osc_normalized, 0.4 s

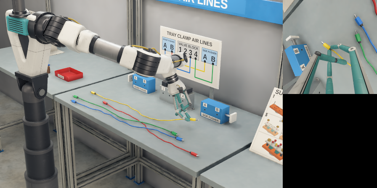R 521 -527 55, 18 -38 -91, -40 81 -42, 35, tips 0 53 154, 9 4 198, -8 3 198. Base. Camera -1097 -1633 980, 70 61 -38, 66 -75 0

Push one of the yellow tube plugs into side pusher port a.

[0.146, 0.047, 0.031, 0.011, -0.005, 0.462, 0.78, 0.000, 0.000, 0.000, 0.000, 0.000, 0.000, 0.000, 0.000, 0.000, 0.000, 0.000, 0.000]
